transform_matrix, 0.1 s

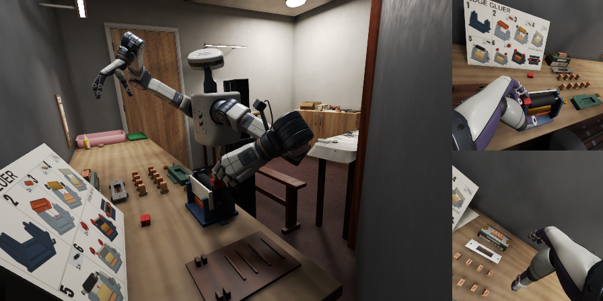R 515 72 383, 0 0 -100, 100 0 0, 96, tips 15 -12 123, 21 106 124, 4 106 125, -13 107 122, -28 104 102. L 304 575 150, -7 -78 -63, -99 0 12, 28, tips 15 -17 124, 15 -76 125, 6 -43 74, -10 -40 65, -22 -40 58. Base. Camera 584 1089 370, -47 -84 -26, -86 50 -6
right matrix: 0.001 1.000 -0.001 0.515 1.000 -0.001 0.001 0.072 0.001 -0.001 -1.000 0.383; gripper: 0.096; thumb: 0.015 -0.012 0.123; index: 0.021 0.106 0.124; middle: 0.004 0.106 0.125; ring: -0.013 0.107 0.122; little: -0.028 0.104 0.102
left matrix: 0.094 -0.993 -0.074 0.304 -0.630 -0.002 -0.777 0.575 0.771 0.120 -0.626 0.150; gripper: 0.028; thumb: 0.015 -0.017 0.124; index: 0.015 -0.076 0.125; middle: 0.006 -0.043 0.074; ring: -0.010 -0.040 0.065; little: -0.022 -0.040 0.058
base: 0.000 0.000 0.000

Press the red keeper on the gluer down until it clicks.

right matrix: 0.001 1.000 -0.001 0.516 1.000 -0.001 0.000 0.072 0.000 -0.001 -1.000 0.383
left matrix: 0.097 -0.991 -0.087 0.302 -0.643 0.004 -0.766 0.576 0.760 0.131 -0.637 0.135; gripper: 0.027; middle: 0.006 -0.044 0.074
